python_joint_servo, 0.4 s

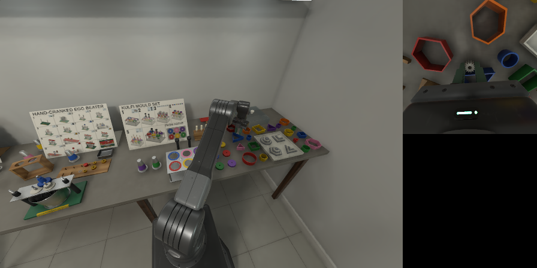R joints 38 74 30 0 76 15, 602 -505 24, 0 0 -100, -80 -60 0, 22. Torso joints 474. Base. Camera -85 -26 685, 74 -20 -65, -27 -96 0
arm.servo_j([0.663, 1.285, 0.527, 0.002, 1.332, 0.265])
arm.gripper.move(0.022)
torso.move(0.474)
base.move(0.000, 0.000, 0.000)

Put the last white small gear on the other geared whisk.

arm.servo_j([0.658, 1.198, 0.514, 0.002, 1.432, 0.270])
arm.gripper.move(0.000)
